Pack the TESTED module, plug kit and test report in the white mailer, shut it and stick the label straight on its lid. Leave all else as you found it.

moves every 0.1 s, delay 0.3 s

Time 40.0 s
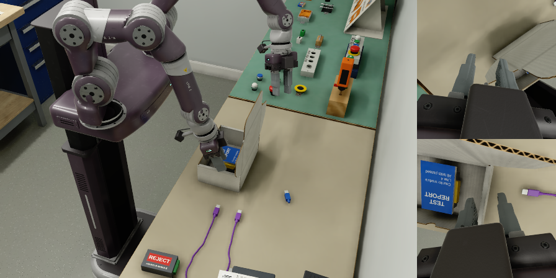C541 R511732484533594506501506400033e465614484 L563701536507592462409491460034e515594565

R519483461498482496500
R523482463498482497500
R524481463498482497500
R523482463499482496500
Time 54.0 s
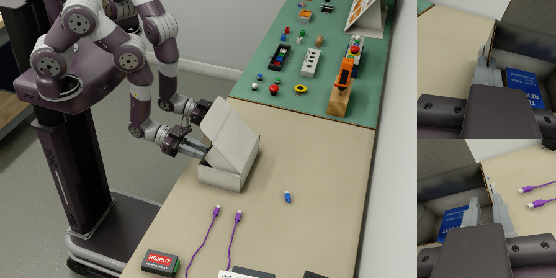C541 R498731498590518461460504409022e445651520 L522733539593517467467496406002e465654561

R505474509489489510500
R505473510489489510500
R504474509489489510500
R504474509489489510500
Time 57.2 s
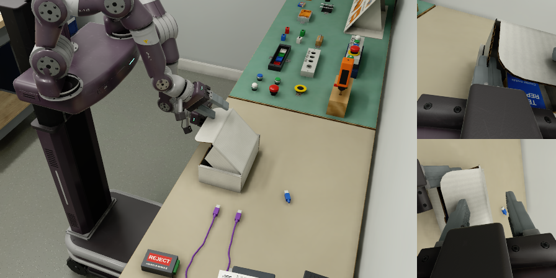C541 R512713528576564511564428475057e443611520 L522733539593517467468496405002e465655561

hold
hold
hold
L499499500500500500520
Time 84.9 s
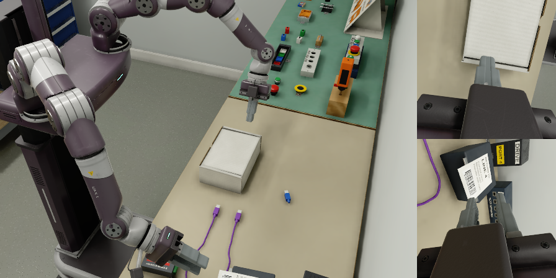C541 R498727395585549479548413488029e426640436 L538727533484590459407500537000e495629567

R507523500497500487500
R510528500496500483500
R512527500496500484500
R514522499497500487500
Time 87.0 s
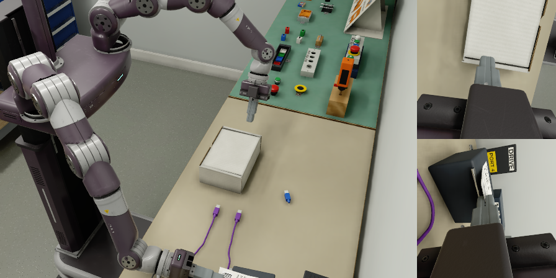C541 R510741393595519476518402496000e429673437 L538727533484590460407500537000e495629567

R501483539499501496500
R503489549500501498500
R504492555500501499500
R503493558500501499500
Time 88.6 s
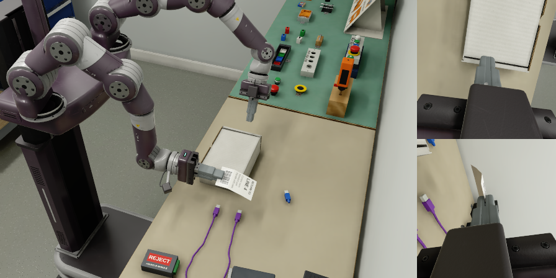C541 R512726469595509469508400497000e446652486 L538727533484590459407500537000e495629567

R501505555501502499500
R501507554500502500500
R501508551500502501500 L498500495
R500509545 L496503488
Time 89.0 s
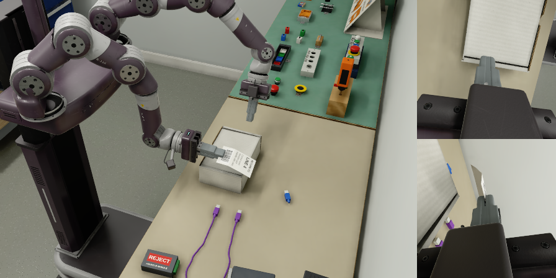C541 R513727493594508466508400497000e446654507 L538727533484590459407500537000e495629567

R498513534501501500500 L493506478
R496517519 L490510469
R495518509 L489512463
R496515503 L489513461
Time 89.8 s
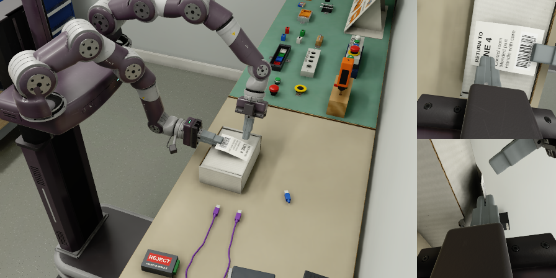C541 R513738517593509463508400497000e441667528 L533733515484590460407500538000e494634557

L498499498
hold
L499499500500501500500
L499499500
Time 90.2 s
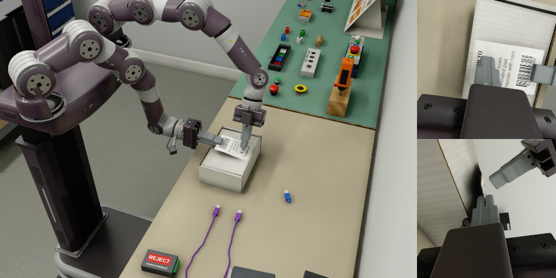C541 R513739518593509463508400497000e441668528 L531735509484590459407500537000e493636552

hold
hold
hold
R498499499 L498499498
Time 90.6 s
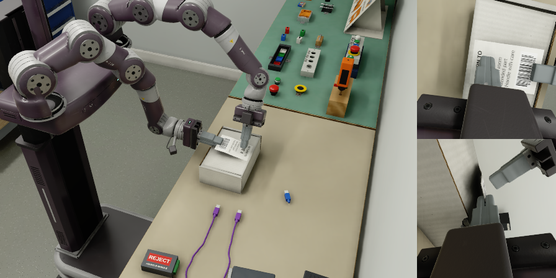C541 R513739518593509463508400497000e441668528 L531735509483590460408500538000e493637552

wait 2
R499499499 L499498500
hold
L499499499
L497504497
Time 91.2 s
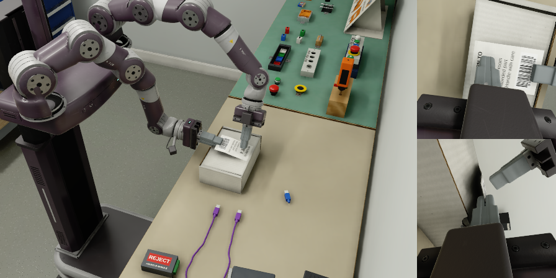C541 R513739517593509463508400497000e441668528 L531735509483590460408500538000e493637552

L496508494
L496511493
L497512494
L497510496
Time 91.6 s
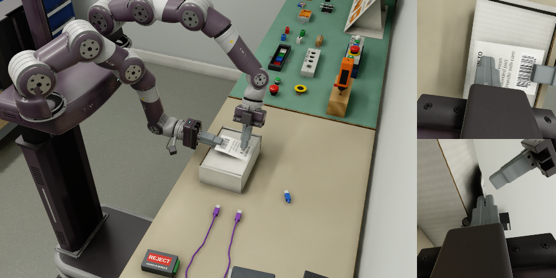C541 R513739517593509463508400497000e441668528 L531736509483590460408500538000e493637552

L498506498
hold
L498505499
hold
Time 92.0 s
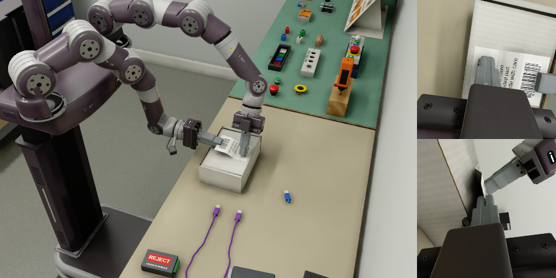C541 R513739517593509463508400497000e441668528 L530740506483590460408500538000e493641550

hold
R498497500500500499512
hold
R493497502
R488496503 L497504499
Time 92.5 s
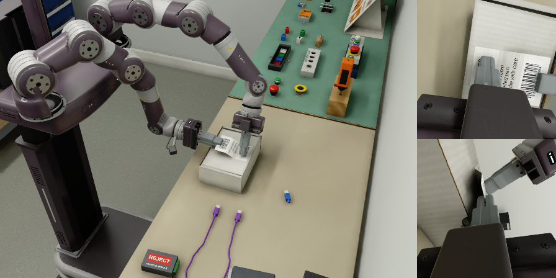C541 R513739517593509463509400497000e441668528 L530740506484590459408500538000e493641550

R479493503500498500500 L496498499
R471489500500497500500 L491493501
R468483494500495500500 L480492506
R468480489500494500500 L472495510
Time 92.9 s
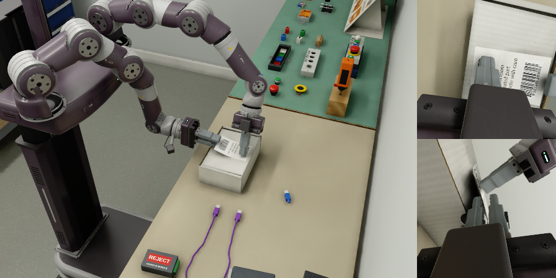C541 R510738518593508463508400497012e440667529 L530740507484590460408500538000e493641550

R479486491500495499500e500485498 L478499508
Re509495504
R499500498500500500500e513500508 L499500501e500501500
Re513500509
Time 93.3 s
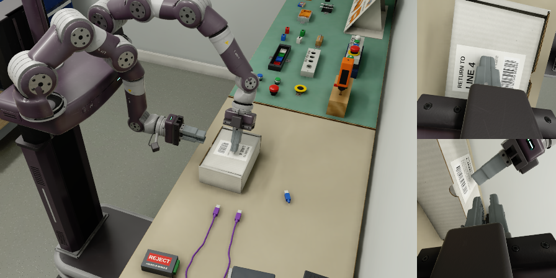C541 R497731516595509471509400498012e436658529 L522738509484590459408500538000e491634551

R498498499500500500540e512499509 L499499500
R488491495500498499540 L497503500
R476483488500494499540 L496509500
R473481486500493500529 L497509499
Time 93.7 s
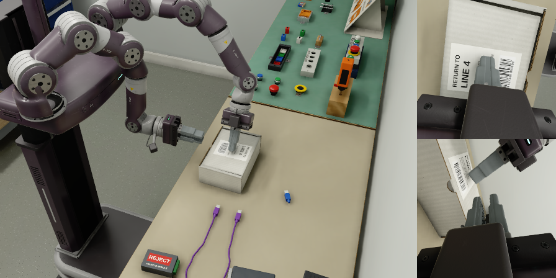C541 R497731515595509471509400498012e440656532 L522739510483590459408500538000e491633551

R479485488500495500500 L498504499
R489492492 L496499500
R497497497500499499500 L493493501
L483492505
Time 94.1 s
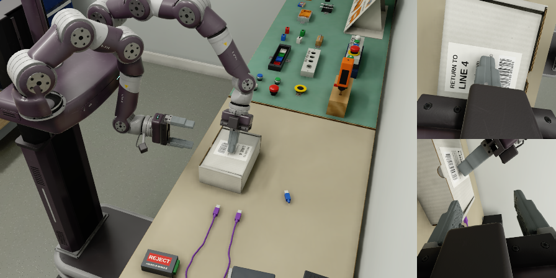C541 R488724511597509479509400498080e442652531 L521740510484590459408501538000e491634551

L472496510
L475504509
L487510504
L496509501
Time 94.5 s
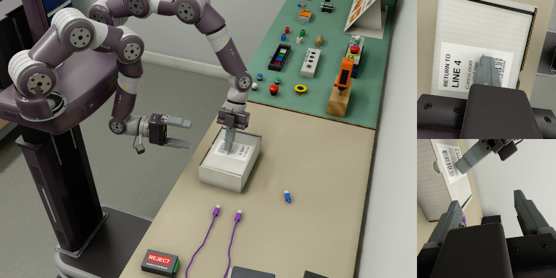C541 R487723510598509480509400498080e441651529 L517739512484590460408500538000e490631551

hold
hold
R499499499
L499504500
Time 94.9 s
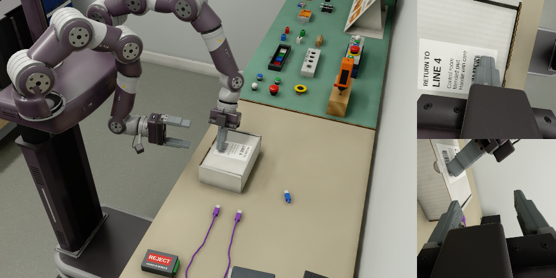C541 R487723510598509480508400498080e441651529 L512741514484590459408501538000e489629551

L499498501
L499489502
L502477509
L504468518
L506465529
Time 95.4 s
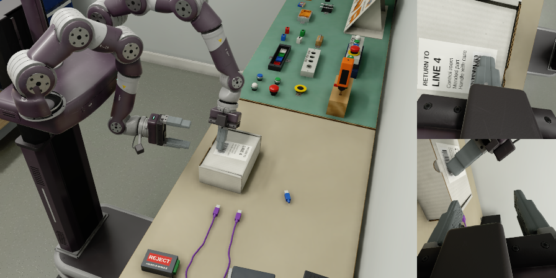C541 R487723510598509480509400498080e441651529 L512740514483590460408500538000e489629552

L508466536500500501540
L510468540500500501540
L510470540500500500540
L508474534501500500540
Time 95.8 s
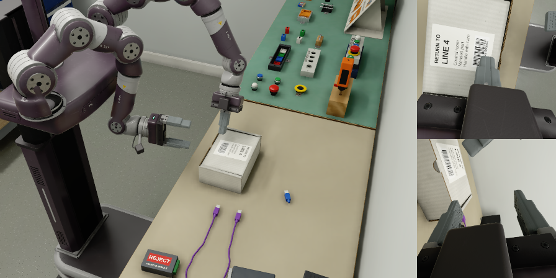C541 R487723510598509480508400498080e441651529 L515728523484590459407501538000e488619557

L505480524501500500531
L502488513
L500495505
hold
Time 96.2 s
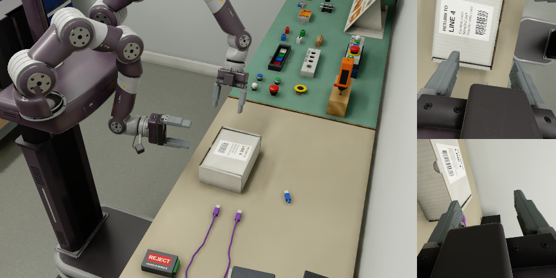C541 R487723510598509480509400499080e441651529 L519716538484590459407501538080e486610569

hold
hold
hold
hold
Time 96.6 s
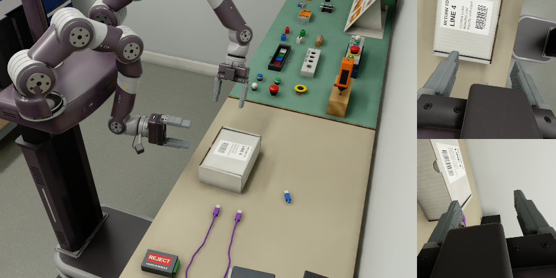C541 R487723510598509480509400498080e441651529 L520715540484590459407500538080e485609571

hold
hold
hold
hold
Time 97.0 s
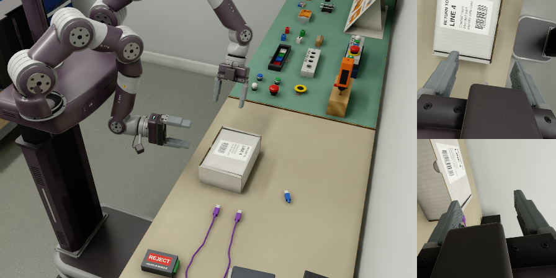C541 R487723510598509480509400498080e441651529 L519715540484590459407500538080e485609571

hold
hold
hold
hold
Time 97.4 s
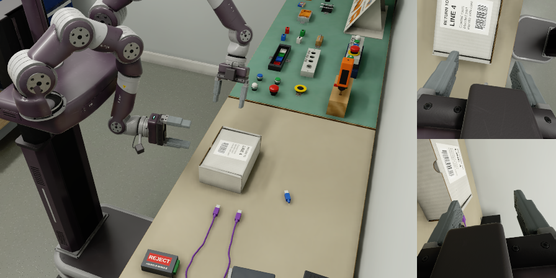C541 R487723510598509480509400498080e441651529 L519715540484590459407500538080e485609571

done
